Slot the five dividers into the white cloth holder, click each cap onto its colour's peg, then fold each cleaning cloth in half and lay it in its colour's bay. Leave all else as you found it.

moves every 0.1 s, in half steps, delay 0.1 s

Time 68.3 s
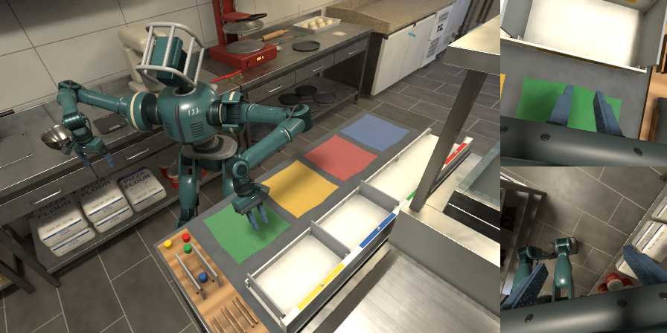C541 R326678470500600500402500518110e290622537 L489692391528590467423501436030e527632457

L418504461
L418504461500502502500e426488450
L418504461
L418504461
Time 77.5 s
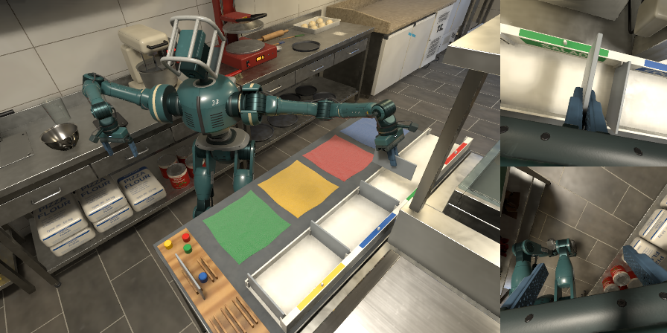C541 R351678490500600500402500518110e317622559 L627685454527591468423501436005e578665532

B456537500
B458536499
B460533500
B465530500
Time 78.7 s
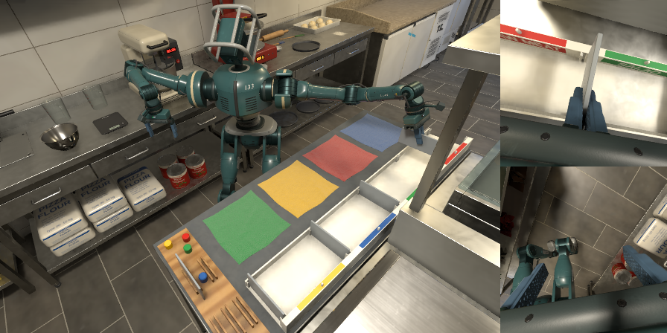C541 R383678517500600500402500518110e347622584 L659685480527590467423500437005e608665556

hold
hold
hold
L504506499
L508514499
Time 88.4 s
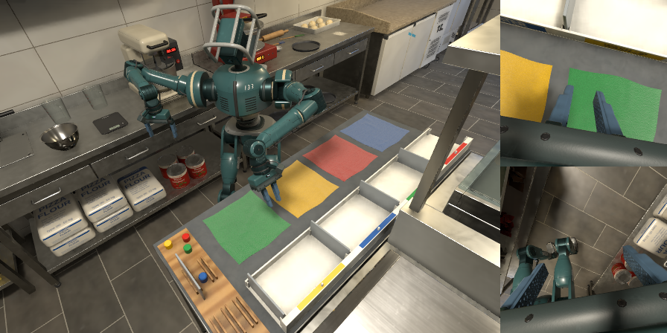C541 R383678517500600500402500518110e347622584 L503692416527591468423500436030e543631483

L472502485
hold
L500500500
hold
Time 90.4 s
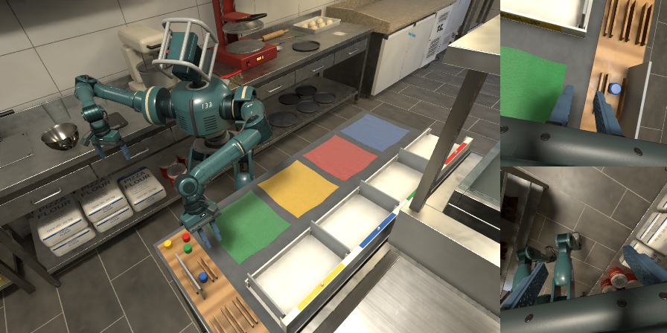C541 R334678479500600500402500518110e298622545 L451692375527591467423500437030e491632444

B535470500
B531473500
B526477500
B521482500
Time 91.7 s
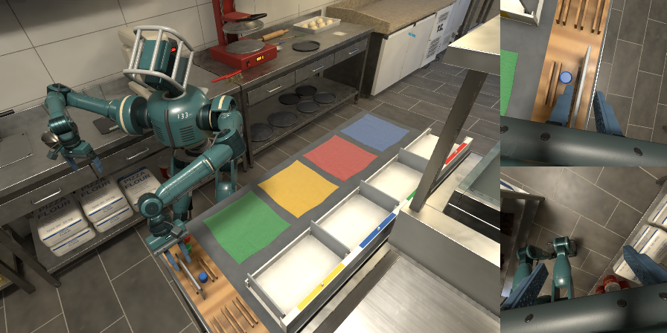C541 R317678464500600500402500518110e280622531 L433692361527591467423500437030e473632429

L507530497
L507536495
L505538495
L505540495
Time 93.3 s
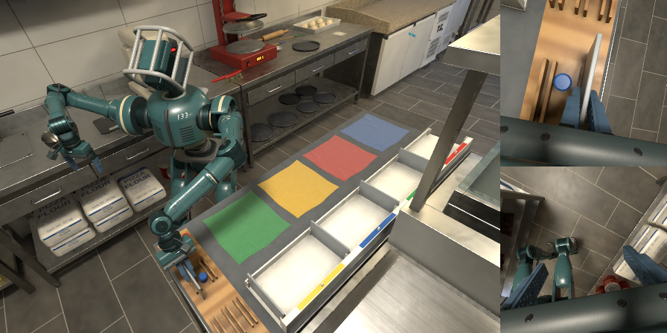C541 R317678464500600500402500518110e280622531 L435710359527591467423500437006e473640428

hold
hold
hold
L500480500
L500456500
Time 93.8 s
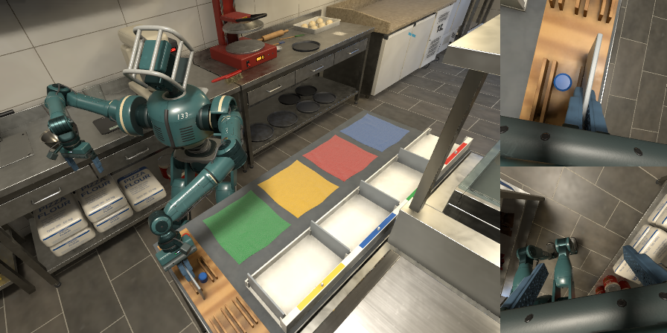C541 R317678464500600500402500518110e280622531 L435709359527591467423500437005e473640428

L502428498
L504416499
L508412501
L517420505
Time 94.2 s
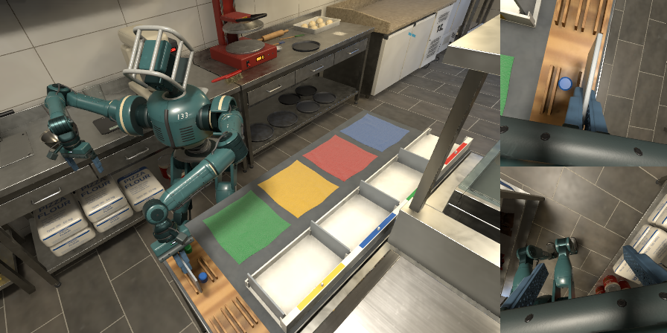C541 R316678464500600500402500518110e280622531 L436692359527591467423500437005e474633429

L542446516
L567474524
L582494529e581480527
L586498532e582486531
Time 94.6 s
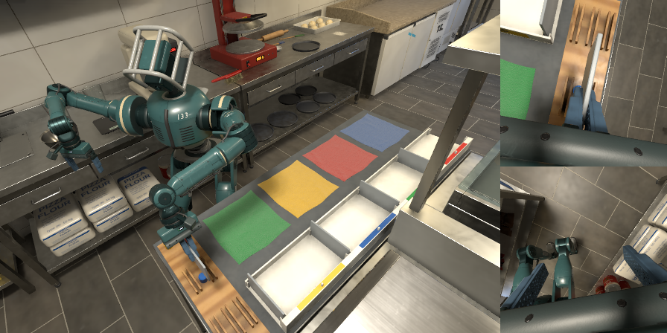C541 R317678464500600500402500518110e280623531 L448685364527591467423500437005e487627434

L587498534
L587498534
L587498534
L587498534
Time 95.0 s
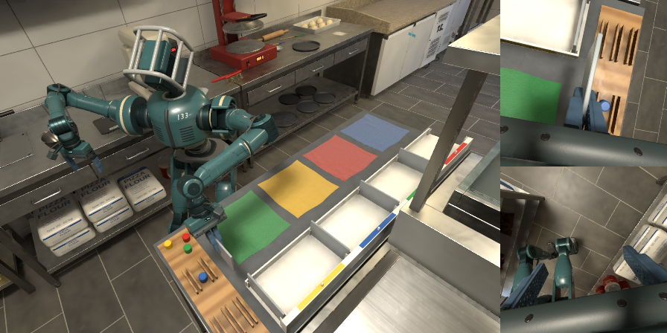C541 R317678464500600500402500518110e280623531 L466685371526591467422499437005e504627442

L589498534500498498500
L588500532
L588498532
L587498534
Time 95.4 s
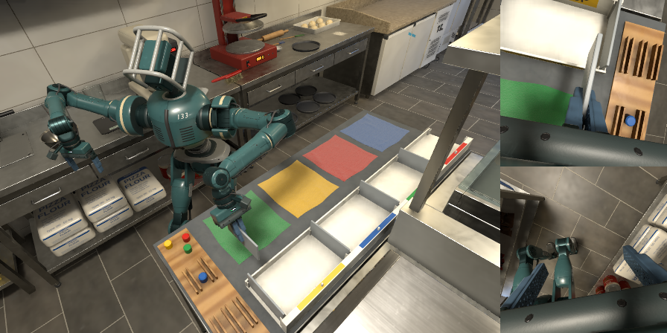C541 R316678464500600500402500518110e280623531 L484685378527591467423500436005e519630452

L587498534e558520559
L587500534e552522560
L588498532
L587498534
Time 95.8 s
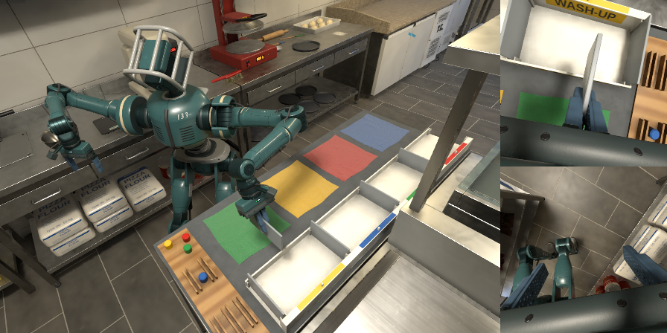C541 R317678464500600500402500518110e280623531 L503685386527591467423500436005e530636465

L587496534
L587498534
L587500534
L585500536
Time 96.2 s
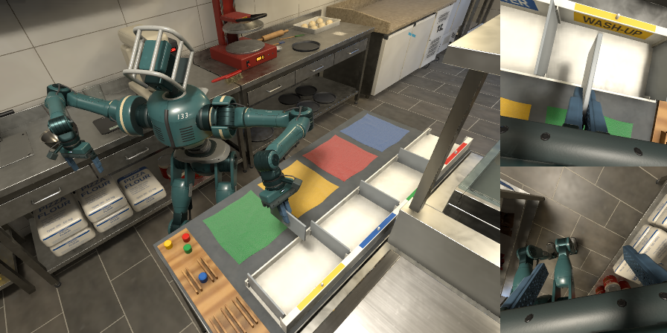C541 R317678464500600500402500518110e280623531 L521684393527591467423500436005e538645478

L587500538
L585500538
L587500538
L585500538
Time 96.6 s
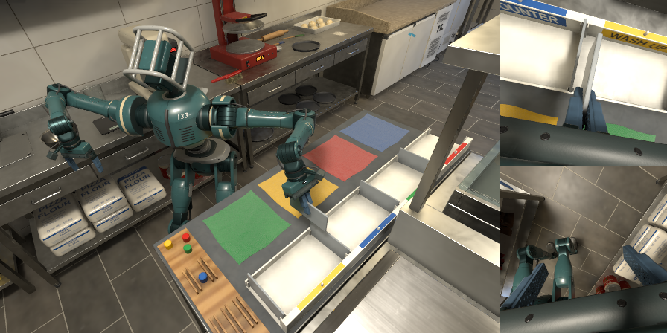C541 R317678464500600500402500518110e280623531 L538684401527591468423500436005e541654489

L585500538
L584500539e502540537
L586500540e500536535
L585500538e499530530
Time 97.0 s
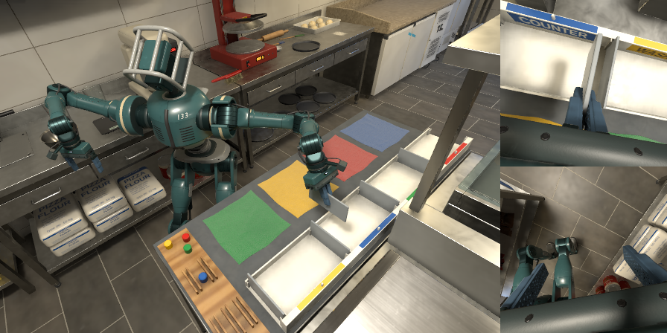C541 R317678464500600500402500518110e280622531 L556685409526591467423500437005e542662497

L587502538e498524522
L585500538
L585500538
L585500538
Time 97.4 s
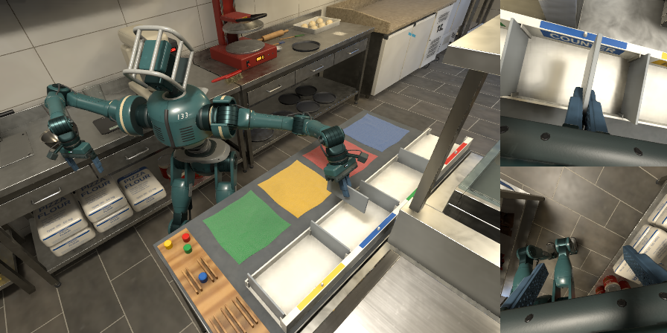C541 R317678464500600500402500518110e280623531 L574685418526591468423500436005e541665501

L585500538
L583500537
L569500533e498506498
L551500523e499504496
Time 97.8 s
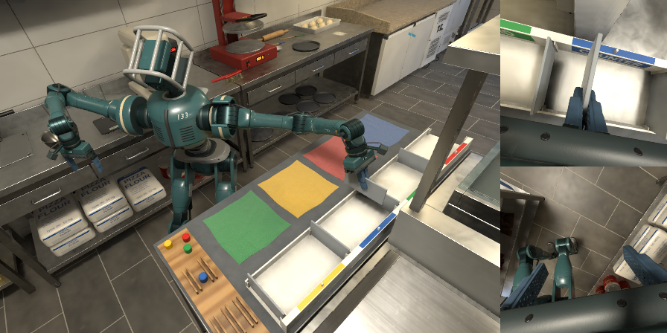C541 R317678464500600500402500518110e280623531 L590685426526591467423500437005e541666502

L528500511
L509500504
hold
hold
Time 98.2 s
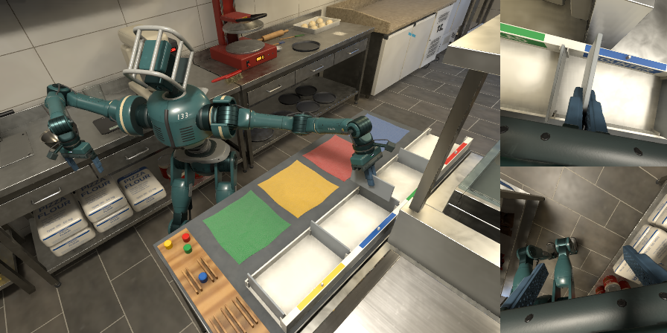C541 R317678464500600500402500518110e280623531 L594685427527591468423500436005e541666502

B499501500
B498502500
B495504500
B491508500
B486512500
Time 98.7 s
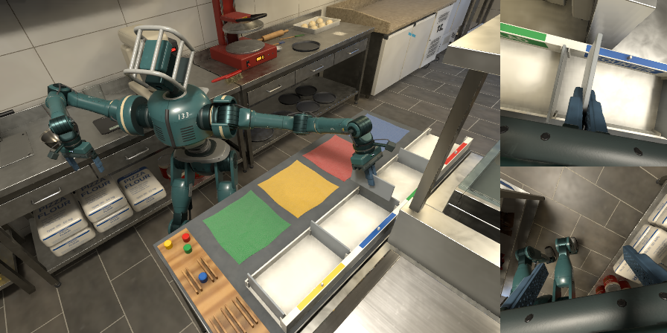C541 R318678465500600500402500518110e282623532 L595685428527591468423500436005e543666504

B482515500
B478518500
B475521500
B472524501
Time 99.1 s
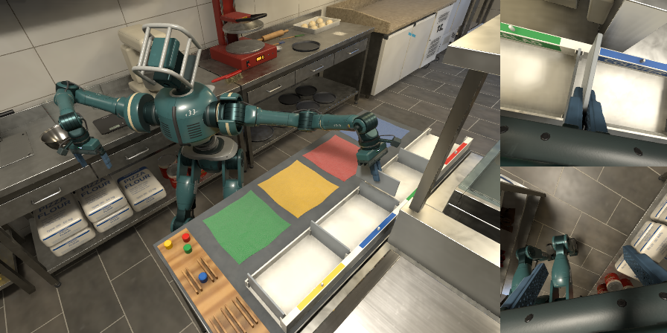C541 R326678472500600500402500518110e291623540 L603685435527591468423500436005e552666511

B469527501
B465530500
B462532500
B460533500
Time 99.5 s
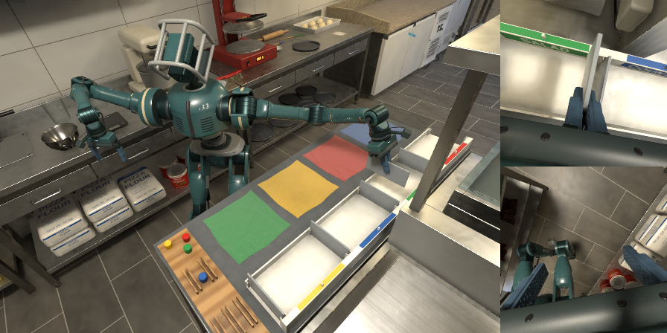C541 R340678483500600500402500518110e306623551 L617685446527591468423500436005e566666523

B458535501
B456537500
B454539500
B453540500
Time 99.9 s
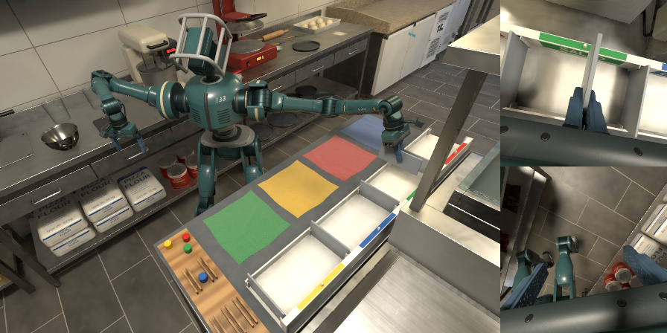C541 R358678498500600500402500518110e324623566 L635685461527591468423500436005e585666538

B453540501
B452541501
B452541501
B452541500
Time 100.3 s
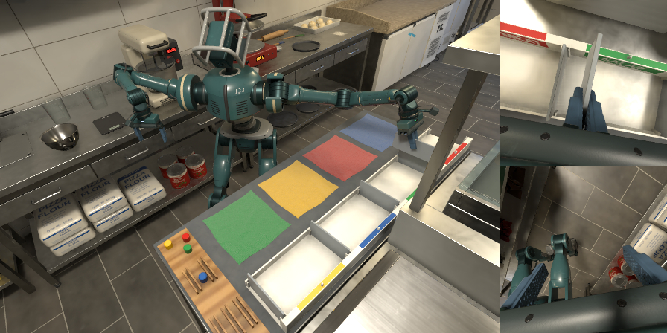C541 R378678514500600500402500518110e344623582 L655685478527591468423500436005e605666555

B452540500
B452540500
B454539501
B456538501
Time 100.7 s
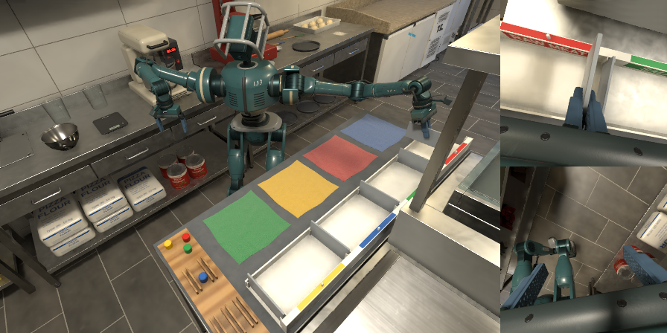C541 R398678531500600500402500518110e364623599 L676685495527591468423500436005e625666571

B458536500
B459534500
B462532500
B464530500
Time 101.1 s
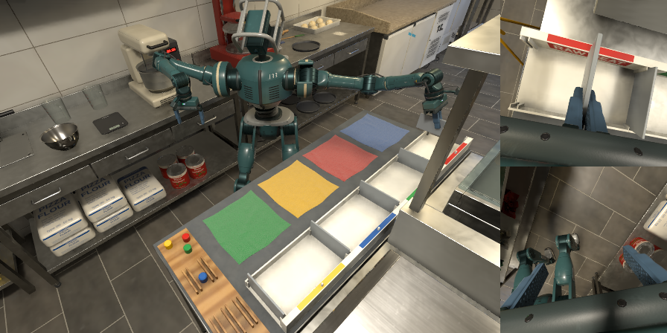C541 R416678545500600500402500517110e382623613 L694685509527591468423500436005e643666586

B468528500
B471525501
B474522501
B477519500
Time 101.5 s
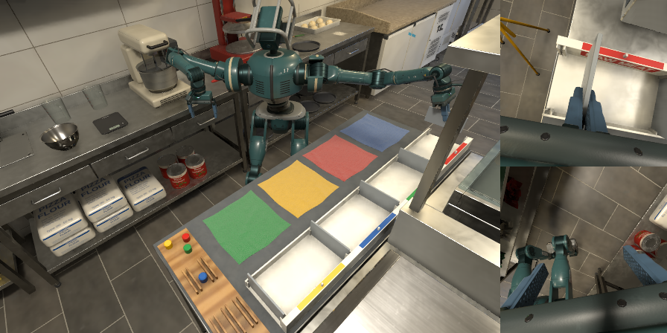C541 R430678556499600500401500517110e394623623 L707685521527591468423500436005e655666596

B481516500
B485512500
B489509500
B494506500
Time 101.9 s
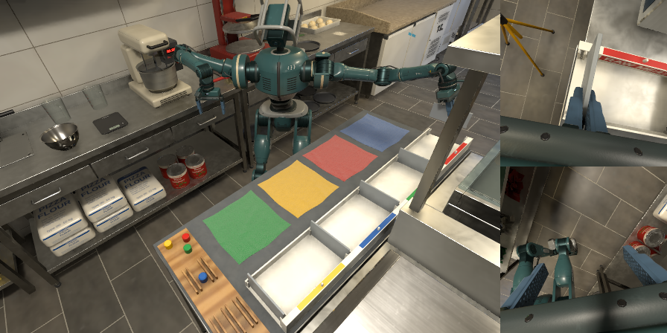C541 R437678562499600500401500517110e401623629 L715686527527591468423500436005e662666602

hold
hold
hold
hold
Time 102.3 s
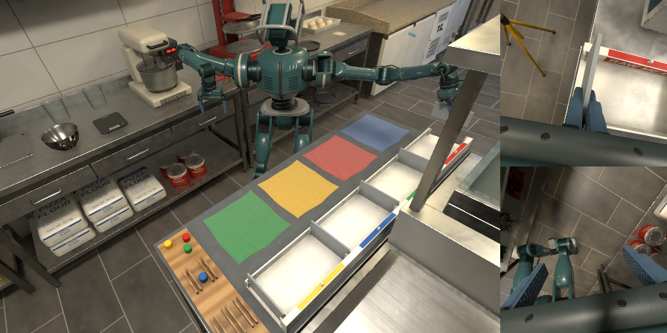C541 R438678563500600500401500517110e402623629 L716685527527591468423500436005e663666602

hold
hold
hold
L505506497
L507512493
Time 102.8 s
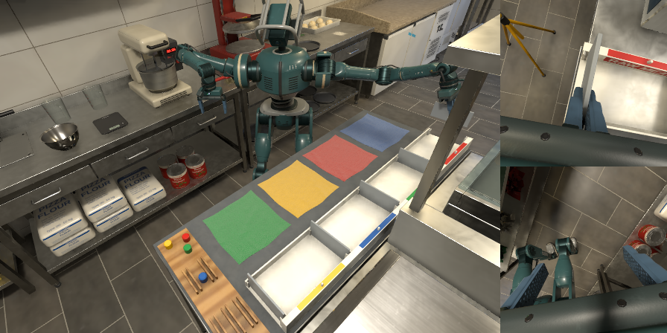C541 R438678563500600500401500517110e402623629 L716685528527591468423500436005e663665602

L510520492
L508524491
L507530495
L502532498
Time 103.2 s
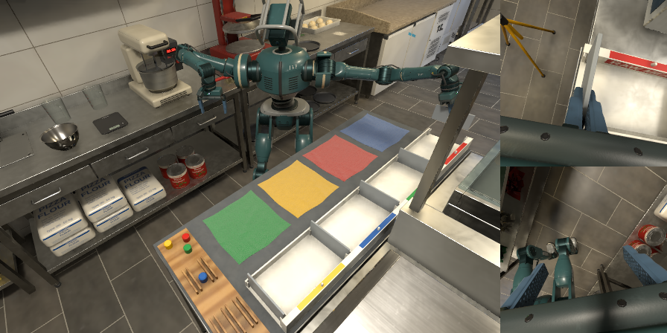C541 R438678563500600500401500517110e402623629 L718690526527591468423500436005e663665602

L500528500
L500520500
L500510500
hold
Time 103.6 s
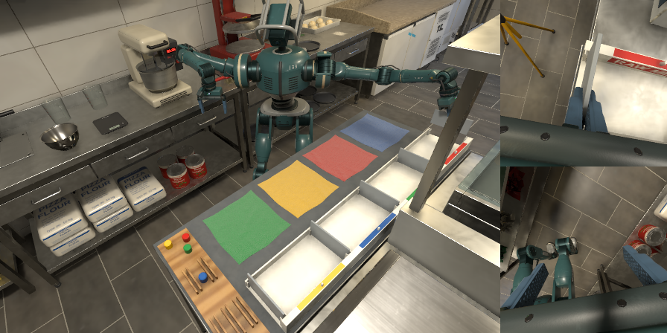C541 R438678563500600500401500517110e402623629 L718695526527591468423500436005e663666603

hold
L500500500
L502504498
L503508496
L503508494
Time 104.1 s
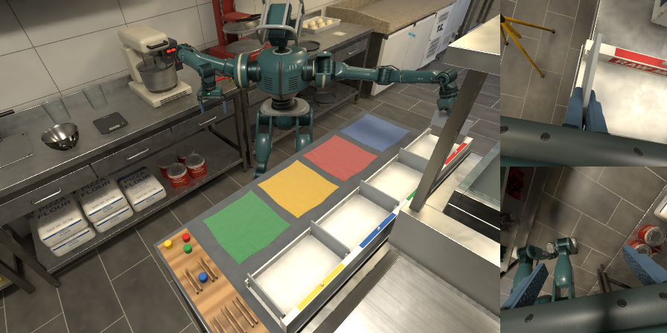C541 R438678563500600500401500517110e402623629 L718696526527591468423500436005e663666603

L503510496
L500510498
L500512502e498510502
L500512502
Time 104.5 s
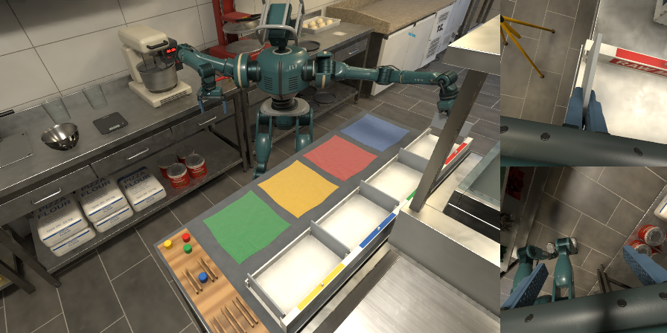C541 R438678563500600500401500517110e402622629 L719699525527591468423500436005e663667603

L500510500
L500510500
L502510498
L503508496
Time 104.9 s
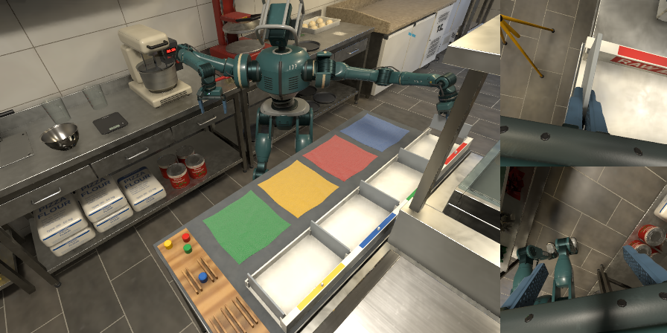C541 R438678563500600500401500517110e402622629 L719701525527591468423500436005e662667603

L503506496
L502506498
L502508498
L500508500
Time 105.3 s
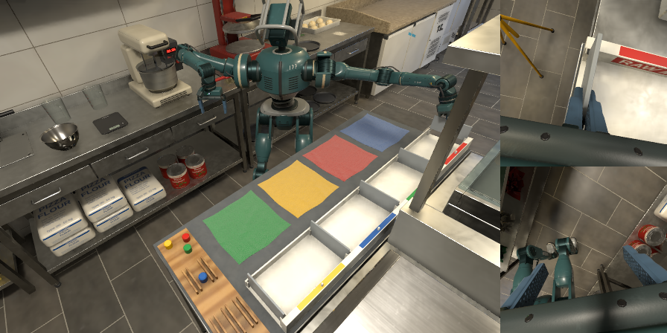C541 R438678563500600500401500517110e402622629 L719702524527591468423500436005e662667603

L500510500
L500510500
L500512500
L500512500
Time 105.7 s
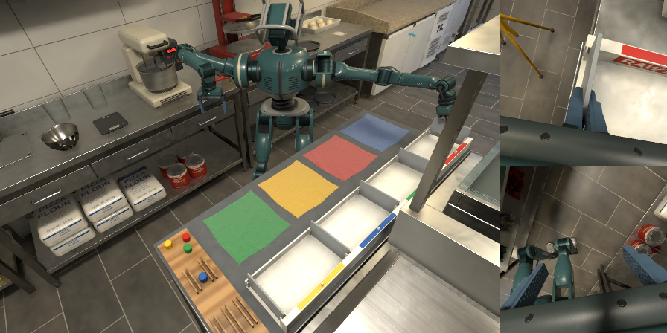C541 R438678563500600500401500517110e402622629 L719705524527591468423500436005e662667603

L500512500
L500510500
L500512502
L500512502
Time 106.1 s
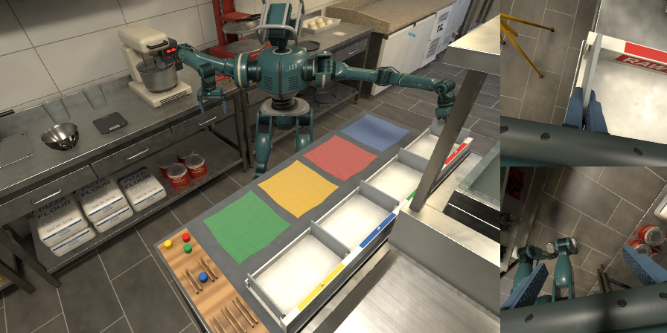C541 R438678563500600500401500517110e402622629 L719707524527591468423500436005e662668603

L500512500
L500512500
L500512500e498510500
L500512500
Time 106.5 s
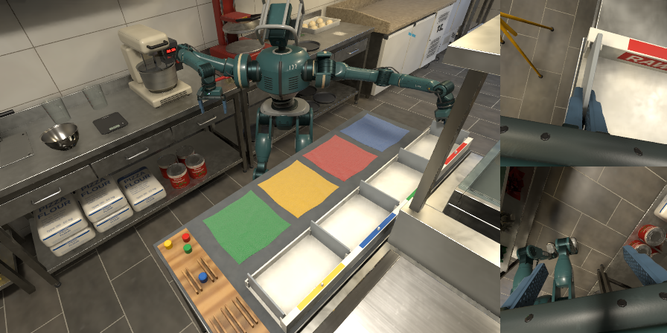C541 R438678563500600500401500517110e402623629 L719710524527591468423500436005e662669604

L500510500
L500508500
hold
hold
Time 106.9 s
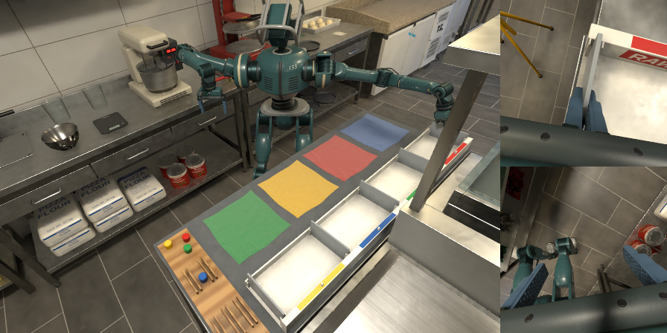C541 R438678563500600500401500517110e402623629 L719711524527591468423500436005e662669603

L500502500498500500525
hold
hold
L500498500
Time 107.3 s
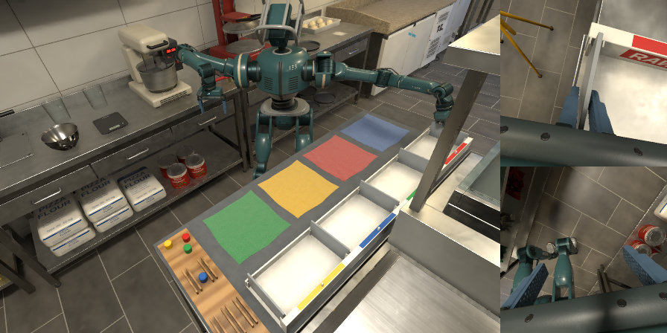C541 R438678563500600500401500517110e402623629 L719712525527591468423500436024e662669604

L500498500
hold
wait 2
L500476500
L498450502
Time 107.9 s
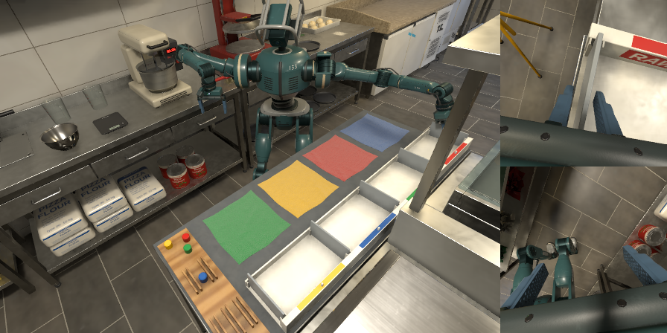C541 R438678563500600500401500517110e402623629 L719711525527591467423500436030e662669604

L493424503
L487416504e501490492
L464432500500504500500
L438456495500508500500
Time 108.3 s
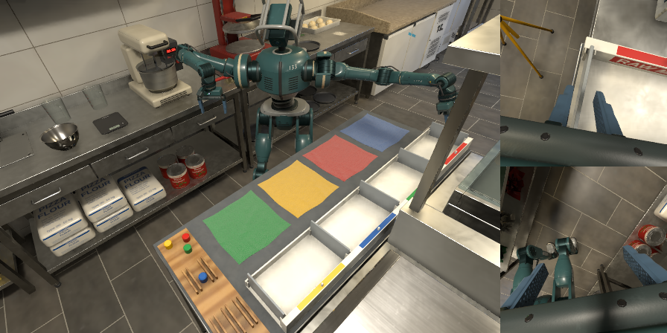C541 R438678563500600500401500517110e402622629 L717696525527590467423500436030e662667603

L416480495498508498500
L401492495498510498516e493526527
L396498493498510500500e492528523
L394500491498510500500e493522515
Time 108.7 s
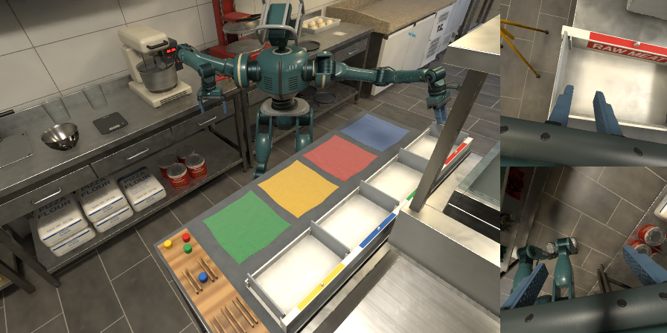C541 R438678563500600500401500517110e402622629 L699691524526590464419501441036e661672609

L394500491498510500500
L394498491498512500500
L394500493498512500500e497508504
L394500493498512500500
